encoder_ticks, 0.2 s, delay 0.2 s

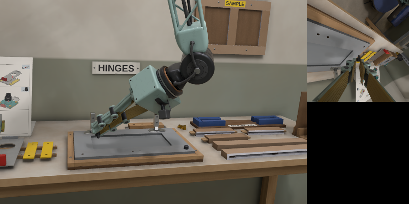R joints 69 59 101 45 66 52, 457 -507 101, 43 67 -61, -51 74 45, 13. Torso joints 242. Camera -433 -416 377, 94 -26 -21, -26 -97 5
2834,2715,3196,2556,2800,2644,13,242

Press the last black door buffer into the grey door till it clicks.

2923,2805,3261,2718,2925,2266,0,242
